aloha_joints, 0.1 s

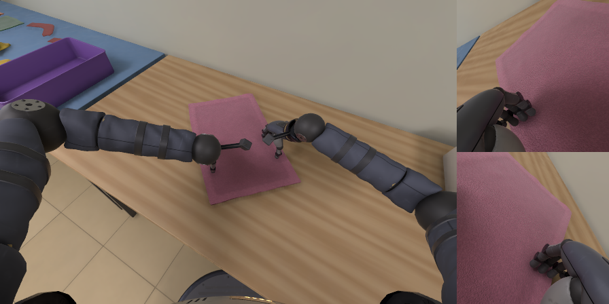R joints 44 40 -57 100 37 -62 32, 577 -153 817, 2 0 -100, 94 34 2, 72, tips 15 3 124, 21 90 125, 4 90 125, -13 90 122, -28 92 108. L joints 81 24 -110 106 36 -79 107, 521 57 818, 3 1 -100, -99 -17 -3, 72, tips 15 -3 124, 21 -90 125, 4 -90 125, -13 -90 121, -27 -90 109. Torso joints 672. Base. Head 0 53. Camera 123 0 1376, 61 0 -79, 0 -100 0
[1.421, 0.415, -1.919, 1.858, 0.626, -1.373, 1.870, 0.75, 0.015, -0.003, 0.124, 0.021, -0.090, 0.125, 0.004, -0.090, 0.125, -0.013, -0.090, 0.121, -0.027, -0.090, 0.109, 0.772, 0.698, -0.992, 1.746, 0.653, -1.080, 0.564, 0.75, 0.015, 0.003, 0.124, 0.021, 0.090, 0.125, 0.004, 0.090, 0.125, -0.013, 0.090, 0.122, -0.028, 0.092, 0.108, 0.672, 0.000, 0.000, 0.000, -0.001, 0.920]

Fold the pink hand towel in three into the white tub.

[1.416, 0.413, -1.921, 1.850, 0.623, -1.369, 1.869, 0.63, 0.015, -0.013, 0.124, 0.021, -0.084, 0.125, 0.004, -0.087, 0.125, -0.013, -0.085, 0.121, -0.027, -0.086, 0.110, 0.763, 0.698, -0.996, 1.737, 0.647, -1.066, 0.563, 0.62, 0.016, 0.014, 0.124, 0.021, 0.084, 0.125, 0.004, 0.088, 0.125, -0.013, 0.085, 0.122, -0.028, 0.086, 0.109, 0.672, 0.000, 0.000, 0.000, -0.001, 0.922]
